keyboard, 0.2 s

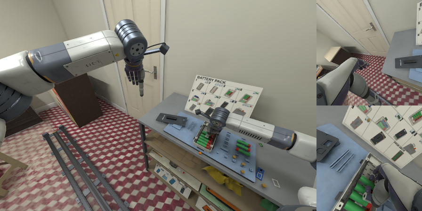R 310 535 427, -12 98 -13, 59 18 78, 9, tips 18 30 106, 18 62 107, 6 45 62, -10 43 56, -22 42 51. L -83 218 446, 0 100 0, 23 0 -97, 96, tips 15 12 123, 21 -106 124, 4 -106 125, -13 -107 122, -28 -104 102. Base. Camera 559, 0 58 81, 100 0 0

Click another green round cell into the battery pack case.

R> r4
